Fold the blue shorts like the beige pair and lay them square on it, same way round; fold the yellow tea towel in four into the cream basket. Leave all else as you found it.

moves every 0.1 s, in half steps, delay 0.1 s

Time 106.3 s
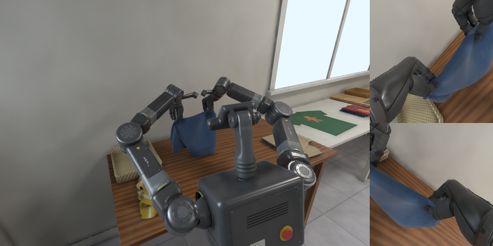C525 R532608514497600505453495588002t517533625i521551626m504550627r487548622l473549610e611592460 L492608495505600506507506400002t517465624i522448626m505449628r487452622l472451610e447587407

R511480505497492497500 L515484492496494499500
R512488503499492498500 L515488490498492499500
R512492501500488500500 L516492488500490500500
R513494499500486500500 L518494486500488500500t505456475
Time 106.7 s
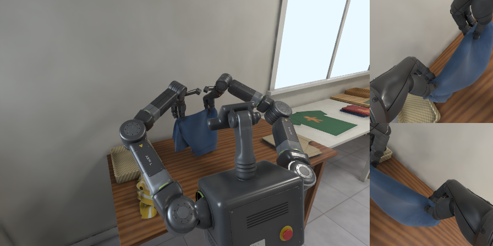C525 R534606515498600503448497585002t517533625i521551626m504550627r487548622l473549610e610592460 L495606494506600504511503401002t517465624i522448626m505449628r487452622l472451610e450585407

R515494500498486499500 L521496485500488500500
R515496498498488499500 L523496485500488500500
R516496496500488500500 L521498485500490500500
R510496494500492500500 L514498487
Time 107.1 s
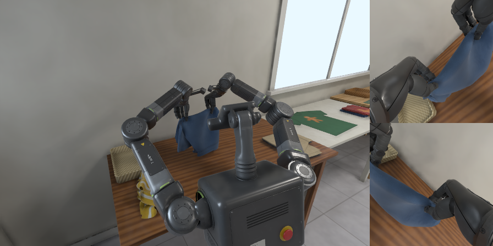C525 R536605515498600502440498580002t517533625i521551626m504550627r487548622l473549610e612593460 L500605492505600505519504402002t517465624i522448626m505449628r487452622l472451610e452583407

hold
R501496498 L499496496
hold
hold
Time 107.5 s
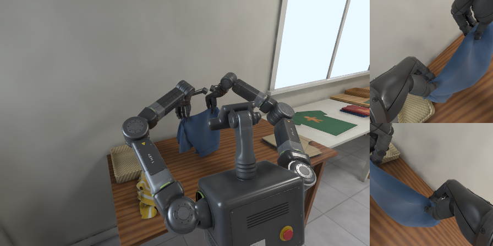C525 R537605515498600502438498578002t517533625i521551626m504550627r487548622l473549610e614593460 L501605491505600505520504402002t517465624i522448626m505449628r487452622l472451610e453582407

R508496494500494500500 L511496491498494499500
R515494492500490500500 L521496483499490498500
R522494489498486501500 L531496477501488498500
R522494489498486501500 L532496475500490500500
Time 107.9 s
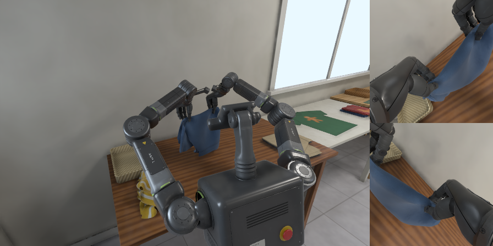C525 R539605514498600501435498576002t518533625i521551626m504550627r487548622l473549610e615594460 L504605489506600504525503403002t517465624i522448626m505449628r487452622l472451610e454581408

R522496487498486499500 L532496475500490500500
R523496485500486500500 L532496474501488498500
R523494484498486499500 L535496472501488498500e521482498
R525494484498486499500 L537494471498488499500
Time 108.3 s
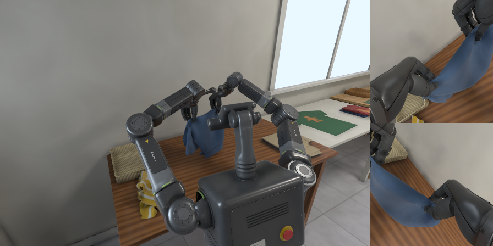C525 R544605512498600500428498569002t518533625i521551626m504550627r487548622l473549610e619596460 L510605485506600505532503405002t517465624i522448626m505449628r487452622l472451610e457579408

R526494482498486499500 L539494471498490499500
R528494481498486499500e522504494 L539496469498490499500
R529496479498486499500e525502492 L540496467501490498500
R529494479498486499500 L541496465501488498500
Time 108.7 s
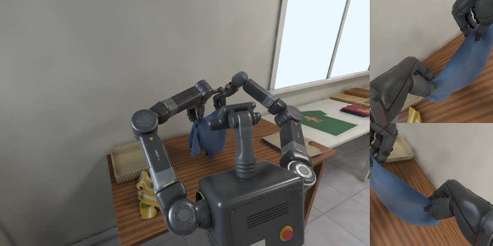C525 R549604509498600499422499562002t518533625i521551626m504550627r487548622l473549610e623597459 L518604480506600505539502408002t517465624i522448626m505449628r487452622l472451610e462575407

R529496477498488499500 L541496464501488498500
R529496477498488499500 L543498464498488499500
R532496475500486500500 L545496463498490499500
R532494475498486501500 L547496463499490498500
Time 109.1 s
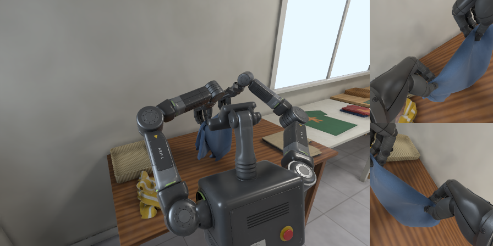C525 R555604505498600498417500555002t518533625i521551626m504550627r487548622l473549610e629598457 L527604473507600505546501411002t517465624i522448626m505449628r487452622l472451610e467572407

R535496472498486499500 L548496459501488498500
R533496472498486499500 L546498459501488498500e540482496
R533496472498488499500 L546496459500490500500e541482495
R532496474498488499500 L546496461498490499500e540486496
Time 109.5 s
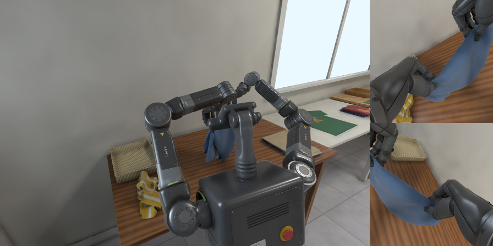C525 R562604501498600497412500547002t518534625i521551626m504550627r487548622l473549610e634601456 L536604466508600506552501415002t517465624i522448626m505449628r487452622l472451610e474569407

R530494475500488500500 L543496464499492498500e540488498
R527496476500490500500 L540498467501492498500
R525496478498492499500 L536498468500492500500
R522496479498492499500 L533498470500492500500e539484488
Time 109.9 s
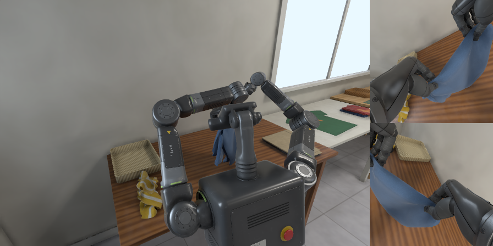C525 R568604496498600497409500540002t518534625i521551626m504550627r487547622l473549610e639602453 L545604460508600506557500418002t517465624i522448626m505449628r487452622l472451610e482566406

R522496481498492499500 L531496471e537476479
R519496482498492499500 L528496474501494498500e532480482
R515496483500494500500 L523496477e527490491
R512498487500496500500 L518498480498496499500
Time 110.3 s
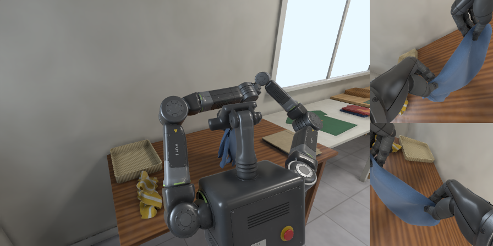C525 R573603493498600495407500536002t518534625i521552626m504550627r487547622l473549610e643604452 L551604455508599507561500421002t517465624i522448626m505449628r487452622l472451610e488562402

R509498488498496499500 L514498485498496499500
R509494490 L512496487
R506494493500498500500 L507498489
hold
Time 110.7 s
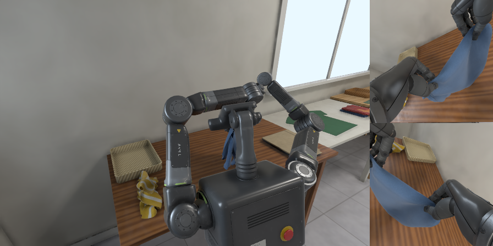C525 R575604491498600495406500533002t518534625i521552626m504550627r487547622l473549610e644605451 L554604452508599506563499422002t517465624i522448626m505449628r487452622l472451610e492561402

hold
hold
hold
hold
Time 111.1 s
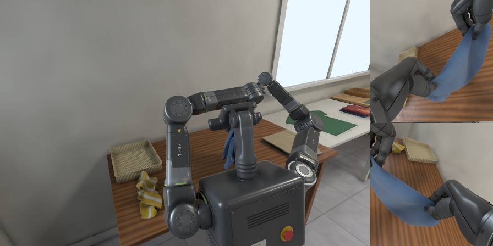C525 R575604491498600495406500533002t518534625i521552626m504550627r487547622l473549610e645605451 L555604452508599506562499422002t517465624i522448626m505449628r487452622l472451610e492561402

hold
hold
hold
hold
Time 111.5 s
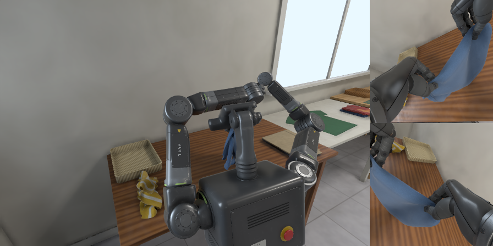C525 R575604491498600495406500533002t518534625i521552626m504550627r487547622l473549610e645605451 L555604452508599506562499422002t517465624i522448626m505449628r487452622l472451610e492561402

hold
hold
hold
hold
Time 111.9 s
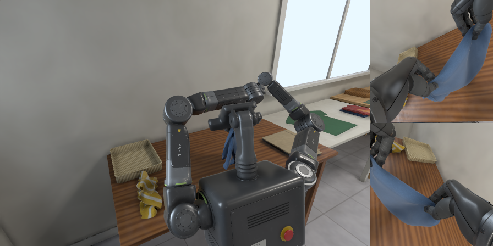C525 R575604491498600495406500533002t518534625i521552626m504550627r487547622l473549610e645605451 L555604452508599506562499422002t517465624i522448626m505449628r487452622l472451610e492561402

hold
hold
hold
R499488498 L499488496
R499480498 L499478496
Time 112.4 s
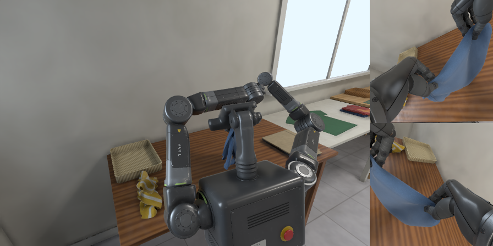C525 R575604491498600495406500533002t518534625i521552626m504550627r487547622l473549610e645605451 L555604452508599506562499422002t517465624i522448626m505449628r487452622l472451610e492561402

R499472498 L499474496
R499474496 L497476495
R499482498 L497484495
R499490498
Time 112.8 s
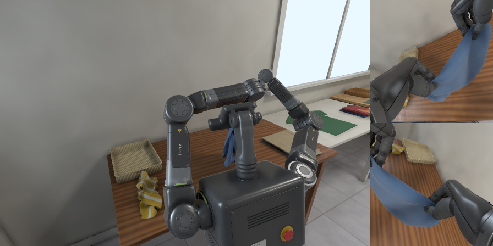C525 R575599491498600495406500533002t518534625i521552626m504550627r487547622l473549610e643603451 L555600452508599506562499422002t517465624i522448626m505449628r487452622l472451610e493561401

L499496498
hold
hold
hold
B499499501
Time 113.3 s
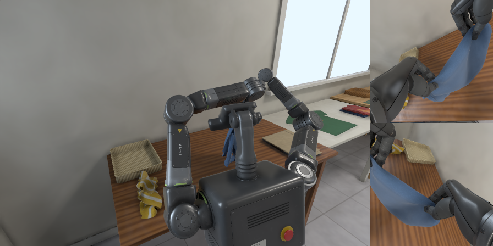C525 R575599491498600495406500533002t518534625i521552626m504550627r487547622l473549610e642602451 L555599452508600506562499422002t517465624i522448626m505449628r487452622l472451610e493561401

B498495502
B497491504
B495487505
R502498499 B494483507
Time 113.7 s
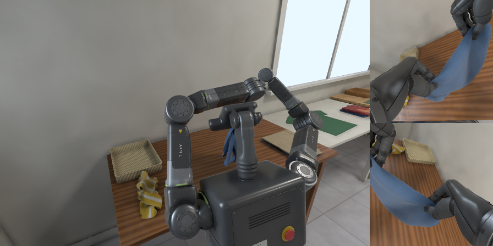C525 R575599491499600495405500533002t518534625i521552626m504550627r487547622l473549610e644602452 L556599452508599506563499422002t517465624i522448626m505449628r487452622l472451610e495561400

B492479509
B491475511
B489472513
B488468514
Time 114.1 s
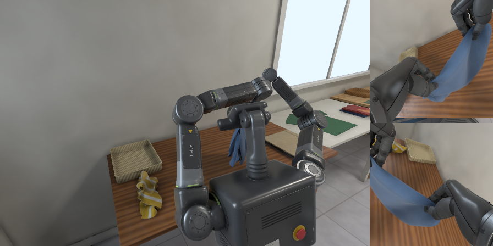C525 R581599491499600495405500530002t518534625i521552626m504550627r487547622l473549610e650602454 L562599452508599506565499424002t517465624i522448626m505449628r487452622l472451610e502561399

B487464516
B486461517
B484457519
B483454520
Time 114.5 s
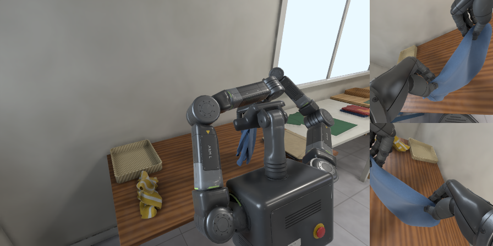C525 R590599492499600495403500526002t519534625i521552626m504550627r487547622l473549610e661602458 L573599452508599506568500427001t517465624i522448626m505449628r487452622l472451610e516561396

B482451521
B481449522
B480446523
B480443525
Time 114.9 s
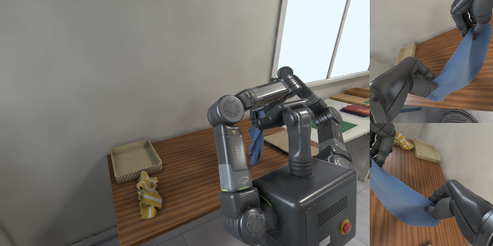C525 R603599494499600495402500520002t519534625i521552626m504550627r487547622l473549610e676602464 L588599453507599507572500431001t517465624i522448626m505449628r487452622l472451610e534561393

B479441526
B478438527
B477437527
B477435528
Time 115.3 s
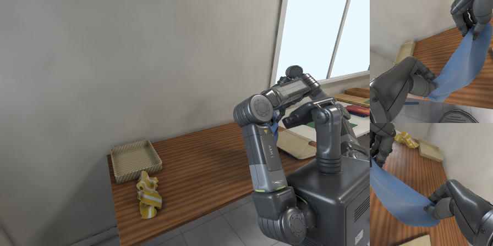C525 R618599497499600495401500513002t519534625i521552626m504550627r488547622l473549610e692602473 L606600455507599507577499437001t517464624i522448626m505448628r487452622l472451610e557561392

B476434529
B476433529
B475431530
B476431530
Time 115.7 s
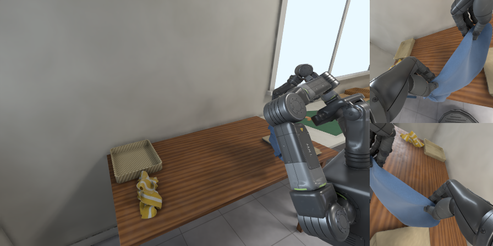C525 R634599502500600495400500504002t519534625i521552626m504550627r488547622l473549610e711602484 L626599459506599508583499444001t518463624i522447626m505448628r487452622l472451610e583561392

B476431530
B475430530
B475430531
B476431530
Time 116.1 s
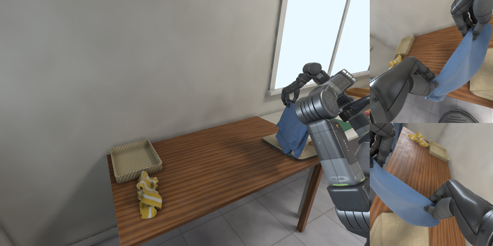C525 R652599509500600495400500496001t519534625i521552626m504550627r488547622l473549610e729602498 L647600466505599508587499451000t520463624i522446627m505449628r488453622l472451610e610561395

B476431530
B475431530
B476433530
B476434529
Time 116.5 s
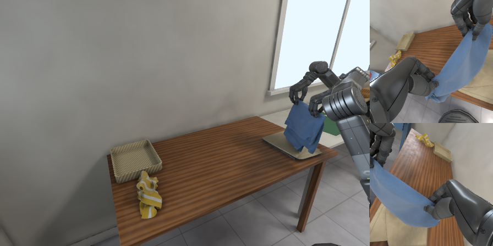C525 R668599517501600495401500487001t519534625i521552626m504549627r488547622l473549610e746602513 L667599474505599509591499459000t521462624i522446627m505449628r488453621l472451610e636561400

B477436528
B477437527
B478439526
B479441526
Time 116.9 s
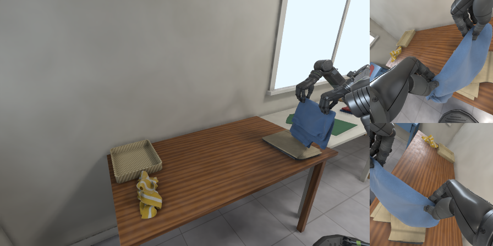C525 R682599526501600495402500479001t519534625i521552626m504549627r488547622l473549610e761602528 L686599483504599509594499466000t521462624i522446627m505450627r488453621l472451610e660561406

B480444525
B480446524
B481448522
B482451521
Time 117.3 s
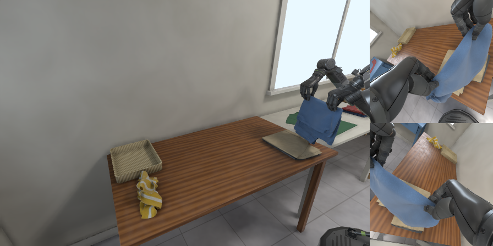C525 R694599535502600495404500472001t519534625i521552626m504549627r488547622l473549610e772602542 L701599492503599510596499473000t521462624i521446627m505450627r488453621l472451610e681561414

B484454520
B485458519
B486461517
B486465515
